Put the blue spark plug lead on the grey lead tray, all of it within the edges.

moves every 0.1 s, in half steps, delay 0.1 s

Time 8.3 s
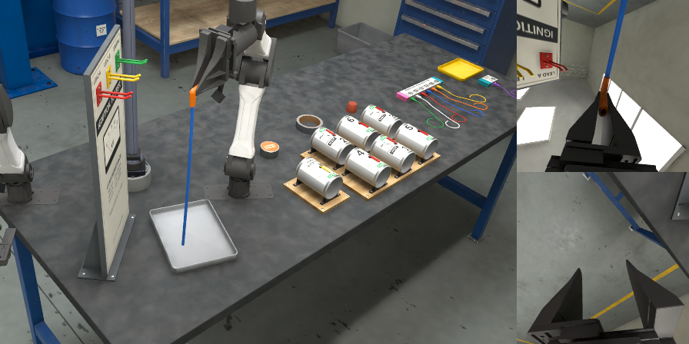C536 R379732478501600502599499515075 L484637506454508412588495453010

hold
hold
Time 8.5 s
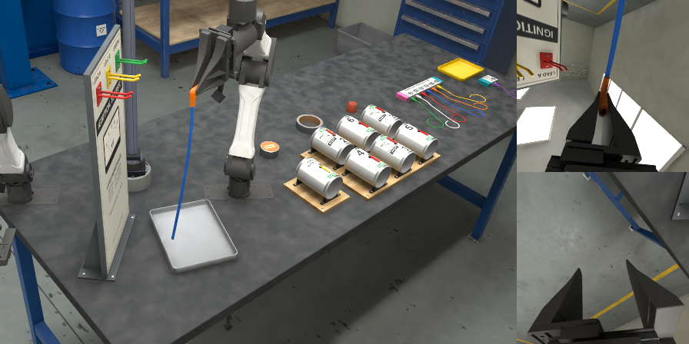C536 R379732478501600502599499515075 L483637506454508412588495453010

hold
hold
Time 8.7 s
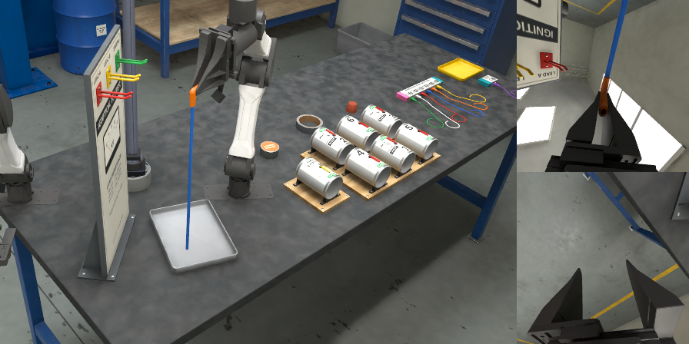C536 R379732478501600502599499515075 L483637506454508412588495453010

hold
hold
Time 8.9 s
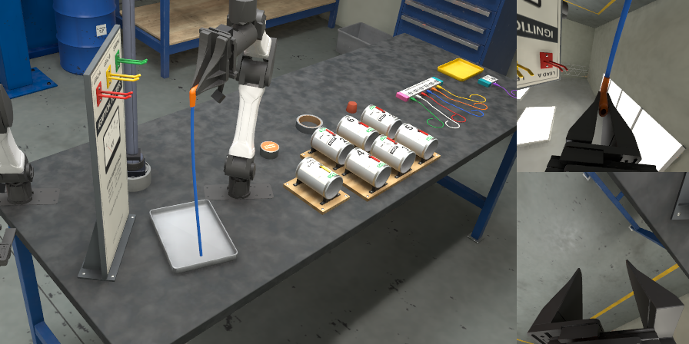C536 R379732478501600502599499515075 L483637506454508412588495453010

hold
hold
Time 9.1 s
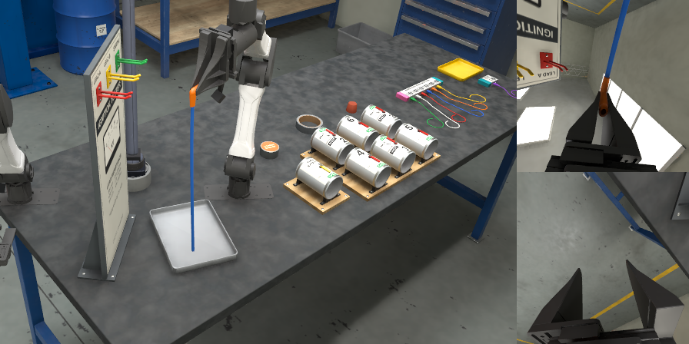C536 R379732478501600502599499515075 L483637506454508412588495453010

hold
hold
